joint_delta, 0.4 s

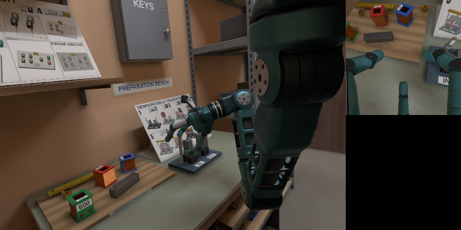R joints 52 19 138 92 -104 120, 433 -116 980, 73 18 -66, -21 -86 -47, 76, tips 0 -46 152, 40 23 152, -40 23 152. Torso joints 550. Base. Camera 30 383 1203, 63 -75 -20, -78 -62 -11

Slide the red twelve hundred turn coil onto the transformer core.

R500511505504500517499t500501500i500500499m500500500 T480 B500500500
